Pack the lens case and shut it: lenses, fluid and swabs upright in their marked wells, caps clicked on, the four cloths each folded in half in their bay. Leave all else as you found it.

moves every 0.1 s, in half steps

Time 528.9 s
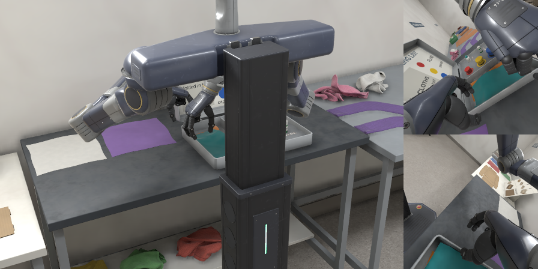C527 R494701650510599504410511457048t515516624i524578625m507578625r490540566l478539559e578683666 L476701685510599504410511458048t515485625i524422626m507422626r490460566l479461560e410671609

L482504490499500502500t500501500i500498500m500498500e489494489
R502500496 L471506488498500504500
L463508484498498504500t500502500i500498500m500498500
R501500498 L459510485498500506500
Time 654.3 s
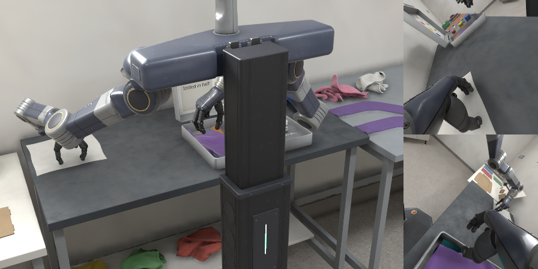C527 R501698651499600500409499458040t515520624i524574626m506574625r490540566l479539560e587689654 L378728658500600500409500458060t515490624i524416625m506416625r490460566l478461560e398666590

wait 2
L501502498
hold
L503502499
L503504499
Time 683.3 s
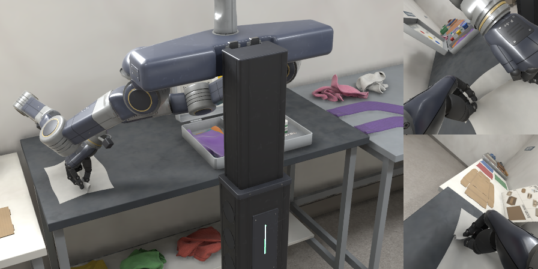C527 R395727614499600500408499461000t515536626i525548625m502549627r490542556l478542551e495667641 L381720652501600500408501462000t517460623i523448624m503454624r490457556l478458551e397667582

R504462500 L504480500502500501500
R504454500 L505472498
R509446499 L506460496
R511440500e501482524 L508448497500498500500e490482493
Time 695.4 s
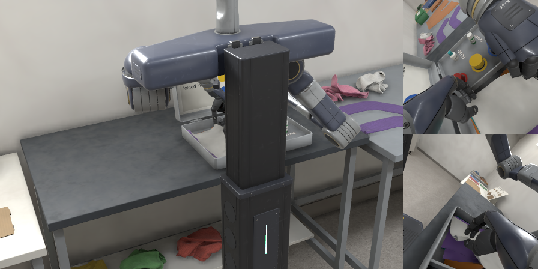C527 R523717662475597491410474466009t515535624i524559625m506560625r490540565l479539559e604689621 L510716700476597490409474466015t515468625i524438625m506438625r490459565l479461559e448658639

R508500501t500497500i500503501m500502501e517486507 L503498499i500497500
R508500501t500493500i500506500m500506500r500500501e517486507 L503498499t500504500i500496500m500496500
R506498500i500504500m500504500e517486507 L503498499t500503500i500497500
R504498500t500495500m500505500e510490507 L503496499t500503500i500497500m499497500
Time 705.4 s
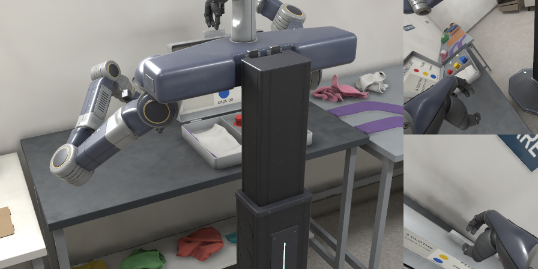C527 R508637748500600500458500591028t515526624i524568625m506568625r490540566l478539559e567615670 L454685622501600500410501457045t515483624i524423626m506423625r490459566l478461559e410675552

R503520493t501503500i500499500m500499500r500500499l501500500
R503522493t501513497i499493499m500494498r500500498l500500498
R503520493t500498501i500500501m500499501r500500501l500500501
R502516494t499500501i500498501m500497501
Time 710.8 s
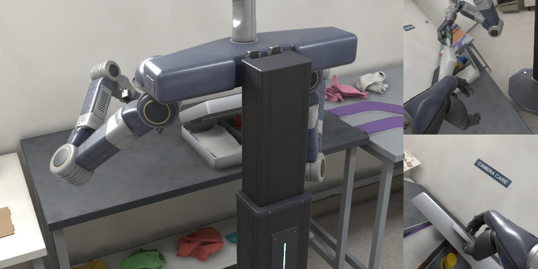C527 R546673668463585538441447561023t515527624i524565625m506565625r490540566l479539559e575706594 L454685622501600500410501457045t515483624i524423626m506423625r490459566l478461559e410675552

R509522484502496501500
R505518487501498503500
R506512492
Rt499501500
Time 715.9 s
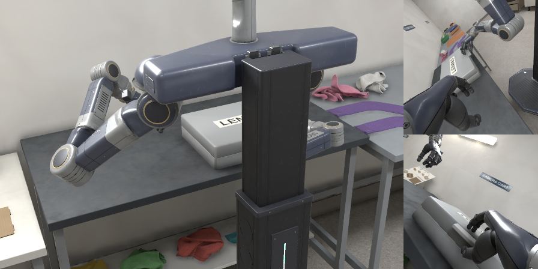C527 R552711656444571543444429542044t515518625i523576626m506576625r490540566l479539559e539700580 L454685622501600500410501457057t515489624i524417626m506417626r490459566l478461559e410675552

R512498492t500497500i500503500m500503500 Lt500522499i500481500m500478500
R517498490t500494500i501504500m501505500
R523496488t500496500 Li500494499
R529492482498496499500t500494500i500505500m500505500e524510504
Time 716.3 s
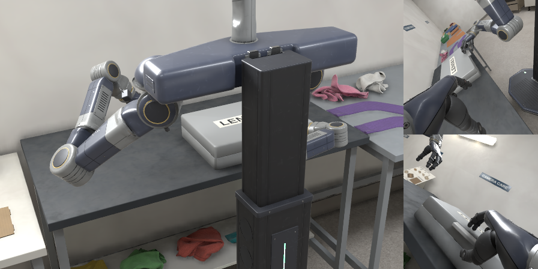C527 R555710654444571543443429543055t515512625i524582625m506582625r490540566l479539559e540700581 L454685622501600500410501457096t515511623i524398625m506396626r490459566l478461559e410675552

R536486481499492497500t500497500i500503500m500503500e538514507
R533478488497490497500t500494500i500506500m500505500
R528470495495488496500i500504500m500504500e548516516
R523470497495488496500t500494500i500506500m500506500e552512505
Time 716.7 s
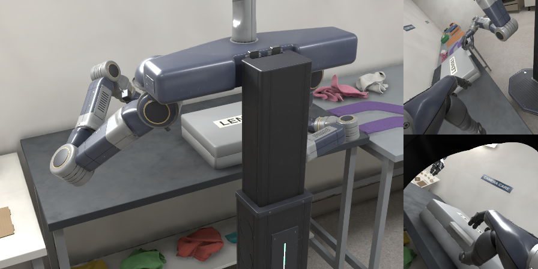C527 R562706651443573537439432540066t515507625i524588625m506587625r490540566l479539559e550704584 L454685622501600500410501457096t515511623i524396625m506395626r490459566l478461559e410675552

R513476499499492497500e541508500
R511482500499494497500e529506499
R509484499e528504501
R509484499498496499500e526502500
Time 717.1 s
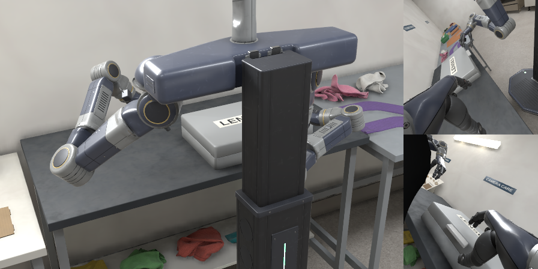C527 R565702651443575533435434538073t515503625i524591625m506591625r490540566l479539559e557705584 L454685622501600500410501457096t515511623i524396625m506395626r490459566l478461559e410675552

R509484499499494497500e530502502
R511484500499494497500t500498500i500501500m500502500e530502502
R511486500498496499500t500497500i500503500m500503500e528502501
R510486498499496497500e529500499
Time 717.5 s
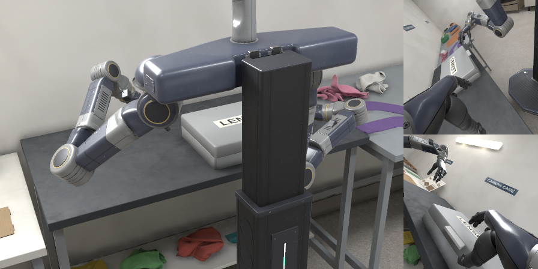C527 R566698652442576530433435536076t515501625i524592625m506592625r490540566l479539559e564705584 L454685622501600500410501457096t515511623i524396625m506395626r490459566l478461559e410675552

R509486499500494496500e532500502
R511484500499494497500e533500503
R511486500499496497500e534498501
R513484501499496497500e534498501
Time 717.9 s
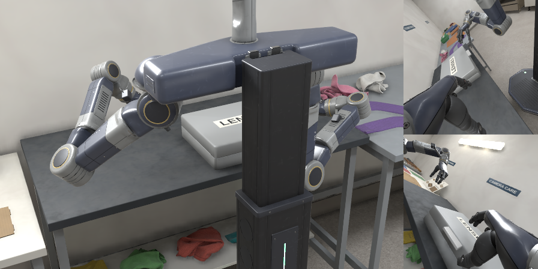C527 R568695652443578527430437534079t515500625i524594625m506594625r490540566l479539559e571705584 L454685622501600500410501457096t515511623i524396625m506395626r490459566l478461559e410675552

R516480503498492495500t500497500i500503500m500503500e563490490
R523468503498488490500e615470468
R530460506497484486500t500495500i500505500m500505500e643452469
R534458508495484485500e638438487
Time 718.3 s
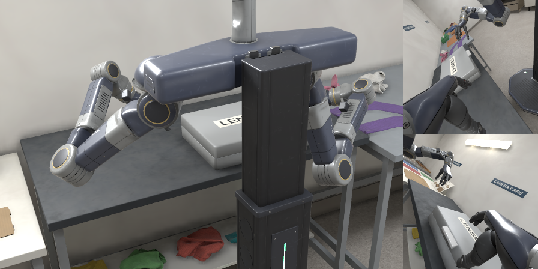C527 R573689653447583520422444529086t515496625i524597625m506597625r490540566l479539559e594699580 L454685622501600500410501457096t515511623i524396625m506395626r490459566l478461559e410675552

R534458508497484488500t500495500i500505500m500505500e621432501
R531458509497484488500i500503500e606428510
R530458511497484488500t500496499i500504499m500505500e591428521
R532460511495484487500
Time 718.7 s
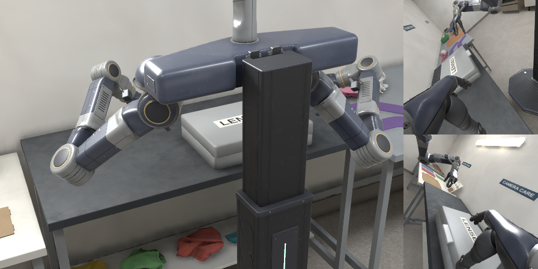C527 R581679655454588511414453520096t515491624i524602625m506602625r490540566l479539559e618683582 L454685622501600500410501457096t515511623i524396625m506395626r490459566l478461559e410675552

R527468509496488490500
R514484502500494496500
R503496497501498498500
hold
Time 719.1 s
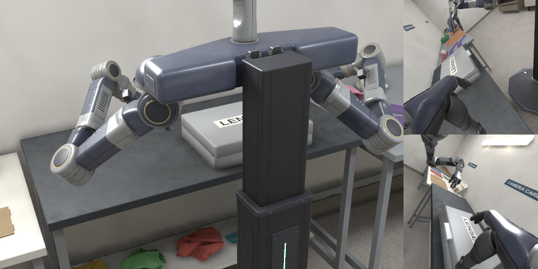C527 R585675656458591507411458515096t515490624i524604625m506604625r490540566l479539559e625677586 L454685622501600500410501457096t515511623i524396625m506395626r490459566l478461559e410675552

hold
hold
hold
hold
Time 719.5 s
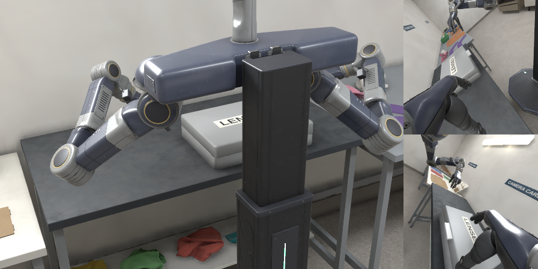C527 R585675656459591507410458515096t515490624i524604625m506604625r490540566l479539559e625677586 L454685622501600500410501457096t515511623i524396625m506395626r490459566l478461559e410675552

hold
hold
R499498497
hold
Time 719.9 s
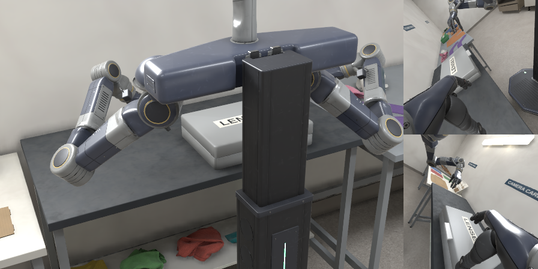C527 R585675656459591507411458515096t515490624i524604625m506604625r490540566l479539559e625677586 L454685622501600500410501457096t515511623i524396625m506395626r490459566l478461559e410675552

hold
hold
hold
hold
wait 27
done
